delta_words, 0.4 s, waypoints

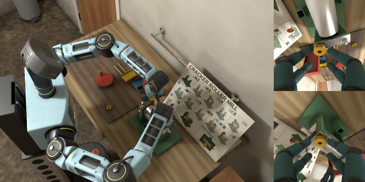R 110 1100 593, 6 94 33, -99 1 17, 34, tips 18 -25 131, 19 25 131, -19 25 131, -19 -25 131. L 64 1101 741, -10 94 31, -96 -1 -28, 34, tips 18 25 131, 19 -26 131, -19 -25 131, -19 25 131. Base. Camera 2119, 0 82 57, 100 1 0

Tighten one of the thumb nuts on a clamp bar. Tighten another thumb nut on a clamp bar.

R left 14 up 1 near 3 ccw 56 close 1t500500500i500500500m500499500r500501500 L left 10 up 1 near 10 tipaway 1 ccw 56 close 1t500500500i500500500m500500500r500499500 B500500500
